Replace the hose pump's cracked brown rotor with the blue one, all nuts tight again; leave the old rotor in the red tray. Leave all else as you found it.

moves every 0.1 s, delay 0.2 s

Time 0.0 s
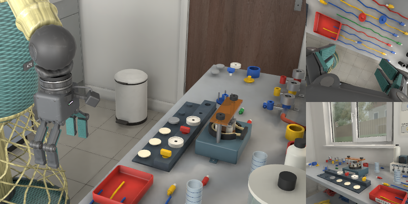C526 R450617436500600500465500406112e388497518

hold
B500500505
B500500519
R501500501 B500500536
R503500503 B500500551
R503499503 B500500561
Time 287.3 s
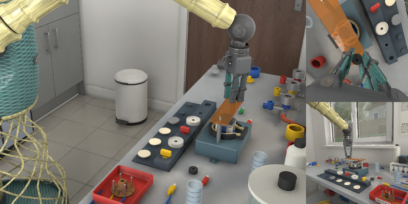C526 R568642559500600500469500595024e462537590

R499499500500469500500
R499499500500456500500
R500499500500449500500e498491473
R500499500499447500500
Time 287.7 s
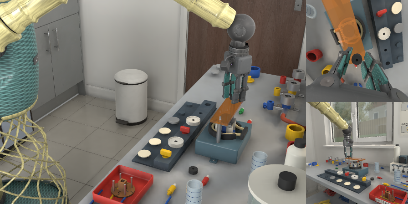C526 R568642559500600500439500579036e461535584

R500500500500447500500
R500500501500447500500
R500499500500447500500
R499499500500446500500
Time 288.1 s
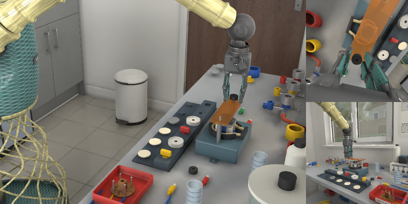C526 R568642559500600500402500522036e461532576

R500499500500446500500e498499467
R500500501500447500500
R500500500500448500500
R500499501500447500500
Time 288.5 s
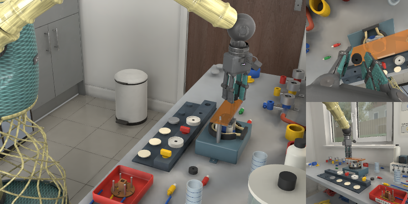C526 R568642559500600500417500444036e460531563

R500499501500447500500
R500500500500447500500
R499500500500447500500
R499500500500447500500
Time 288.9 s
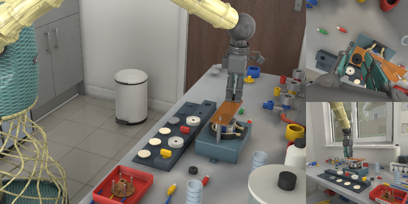C526 R568642560500600500491500400036e460533548

R500500500500447500500e500511472
R500500500500447500500
R500500500500447500500
R500499501500447500500
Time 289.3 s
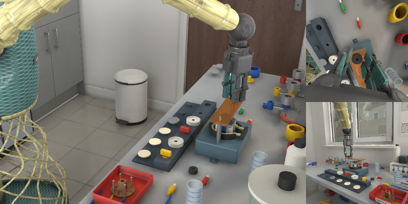C526 R568642560500600500558500418036e459536540

R499499501500447500500
R500500501500447500500
R500500500500447500500e501515478
R500500500500447500500
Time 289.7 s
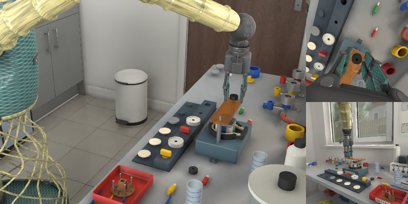C526 R568641560500600500600500495036e460542529

R499500500500447500500
R499500501500447500500
R500500501500453500500
R500499500500462500500
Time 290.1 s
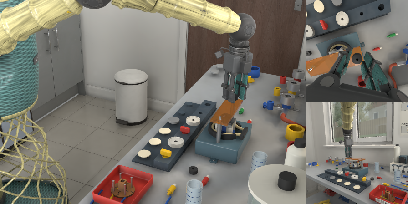C526 R568641560500600500580500560036e460547522

R500500500500482500481
R500500501500507500500e500502499
R500499502500529500500
R499499500500544500500
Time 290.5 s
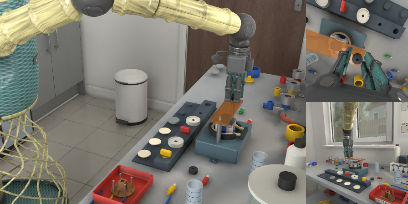C526 R568642560500600500540500592026e460550519

R500499500500551500500
R500499500500554500500
R500499500500554500500
R500499500500553500500e499488516
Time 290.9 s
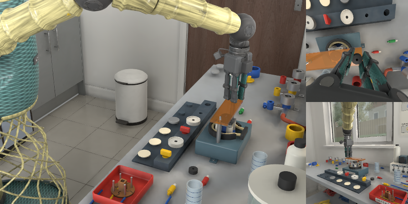C526 R568642560500600500588500548024e460545525

R500499500500553500500
R500499500500553500500
R500499500500554500500
R500499500500554500500
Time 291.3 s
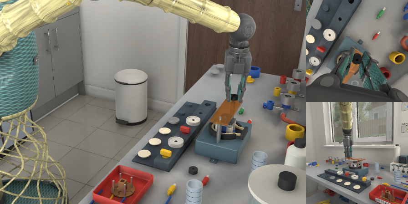C526 R568642560500600501596500470024e459540532

R500499500500553501500
R500499500500553501500e501492523
R500499500500553501500
R500499500500553500500
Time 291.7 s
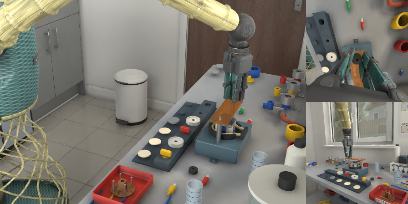C526 R568642560500600500545500411024e459535543

R500499500500553500500
R500499500500553500500
R500499500500553500500
R500499500500554500500e501497526
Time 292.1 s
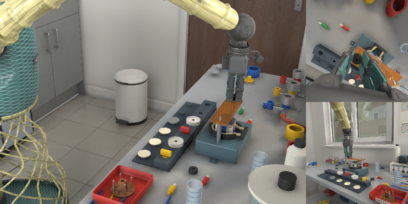C526 R568642560500600500477500403024e460533551

R500499500500554500500
R500499500500553500500
R500499500500553500500
R500499500500553500500
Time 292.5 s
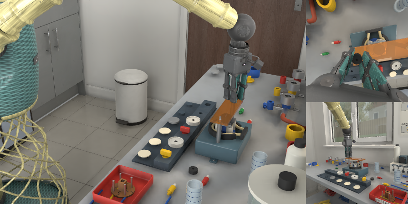C526 R568642559500600501414500449024e460531563

R500499500500553501500
R500499500500553501500
R500499500500553501500
R500499500500553501500
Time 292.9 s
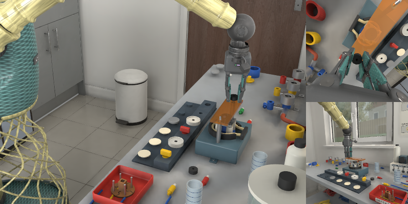C526 R568642559500600501407500536024e461533578

R500499500500548501500
R500499500500539501500
R500499500500525500500
R500499500500511500500
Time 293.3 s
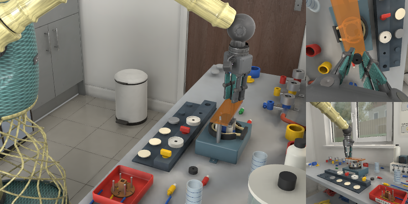C526 R568642559500600501455500589024e462536588

hold
hold
R500499500500487500512
R500499500500473500500
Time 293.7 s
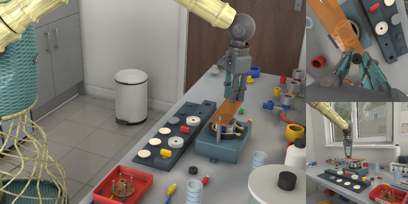C526 R568642559500600500470500595024e462537590

R499500500500461500500
R499500500500452500500
R500499501500447500500
R500499500499446500500e498493470
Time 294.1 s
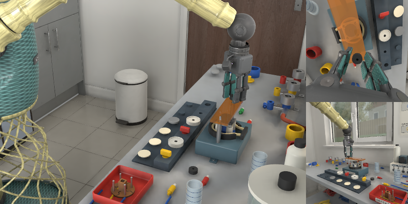C526 R568642559500600500439500579036e461535585

R499500500499447500500
R499500500500447500500
R500500501500447500500
R500500500500447500500
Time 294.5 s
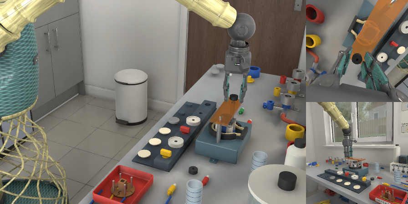C526 R568642559500600500400500502036e460531570

R500500500500447500500
R500499500500447500500
R500499500500447500500
R500500500500447500500
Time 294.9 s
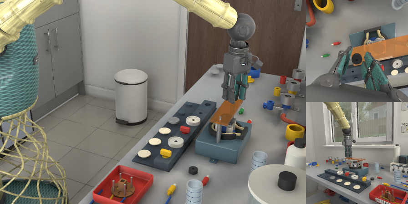C526 R568642559500600500422500437036e460531561

R500500500500447500500
R499500501500447500500e500508470
R499500501500446500500
R500500500500447500500
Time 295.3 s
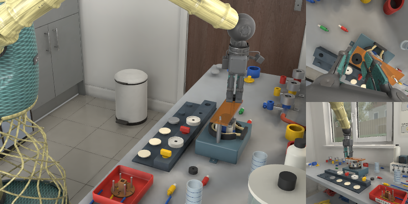C526 R568642559500600500501500400036e459534546

R500500500500447500500
R500500500500447500500
R499500500500447500500
R499500500500447500500
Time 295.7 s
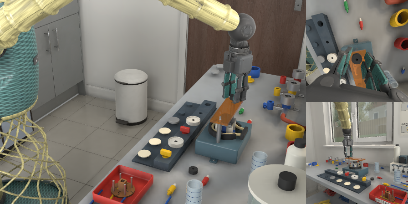C526 R568642560500600500573500431036e459538536

R500501501500447500500e501514477
R500500501500447500500
R500500500500447500500
R500500500500447500500
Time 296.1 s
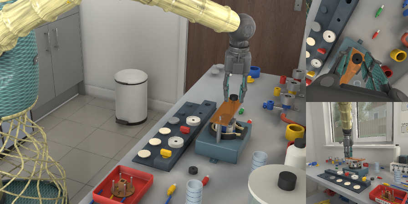C526 R568642560500600500600500504036e460543527

R500500501500447500500
R499500501500449500500e500515483
R499500501500457500500
R500500500500470500481
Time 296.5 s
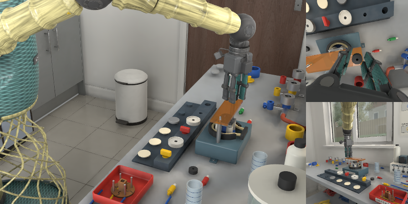C526 R568642560500600500567500574036e460549520

R500500501500494500500
R500499501500518500500
R499499500500537500500
R499499500500547500500
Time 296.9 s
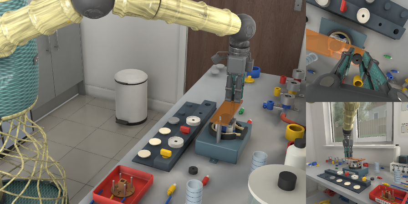C526 R568642560500600500544500590025e460550519

R499499500500552500492e499488512
R499499500500552500500
R499499500500552500500
R499499500500552500500
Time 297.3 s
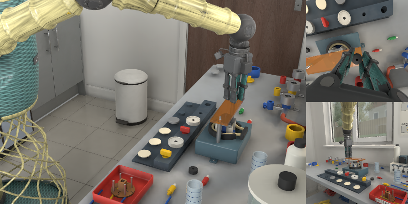C526 R568642560500600500591500541025e460545525

R500499501500552500500
R500499501500552500500
R500499500500552500500e499489520
R500499500500550500500
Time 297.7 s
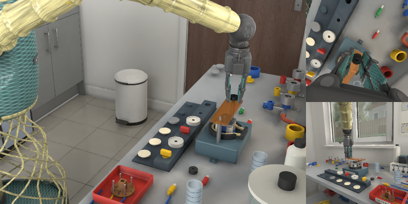C526 R568642560500600501594500465025e460539533

R500499500500542500500
R500499500500534500500
R500499500500529501500
R500499500500528501500
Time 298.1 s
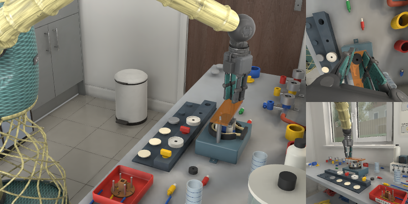C526 R568642560500600501551500414025e459536541

R500499501500528500500
R500499501500527500500e501497511
R500498501500527500500
R500498501500528500500
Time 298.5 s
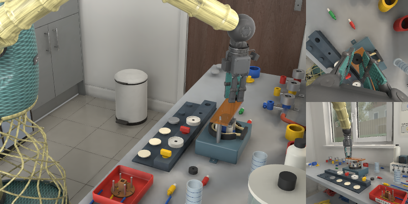C526 R568642560500600500511500401025e459534546

R500498501500528500500
R500498501500526500500
R500499500500498500500
hold
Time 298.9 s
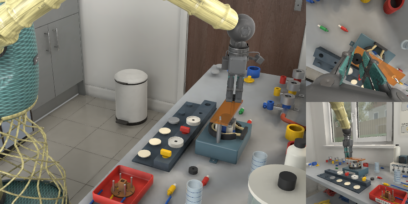C526 R568642560500600500471500404025e460532552

hold
hold
hold
R500499501500508500500
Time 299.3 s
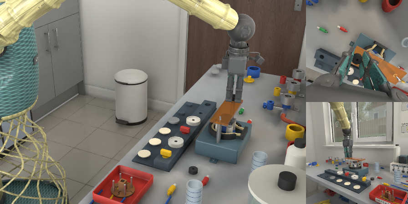C526 R568642560500600500476500403024e460533551

R500499501500518500500
R500499501500523500500
R500499501500524500500
R500499501500525499500
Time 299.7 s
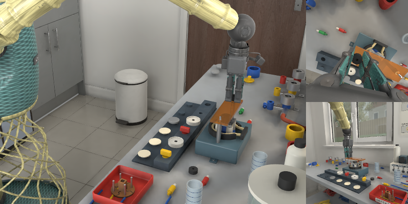C526 R568642560500600500465500406024e460532553

R500499500500525499500
R499499501500525500500
R500499501500523500500
R500499501500516500500
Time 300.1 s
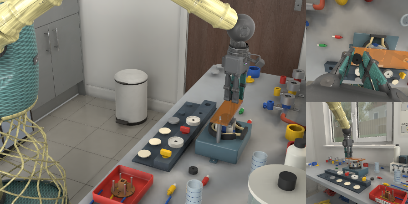C526 R568642559500600500432500426025e460531560

hold
hold
R499499501500506500500
R500499501500512500500
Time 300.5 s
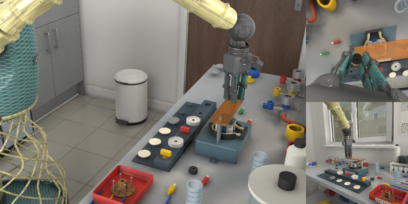C526 R568642559500600500420500440024e460531562

R500499501501515500500
R500499501501515500500
R499499501500516500500
R499499501500515500500
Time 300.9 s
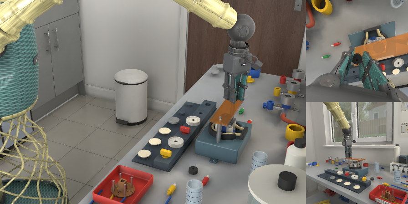C526 R568642559500600500413500450024e460531564

R500499501500511500500
hold
hold
R500499501500502500512
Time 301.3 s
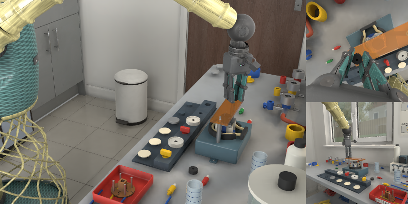C526 R568642559500600500406500466024e460531567

hold
hold
R499500500
R499499500
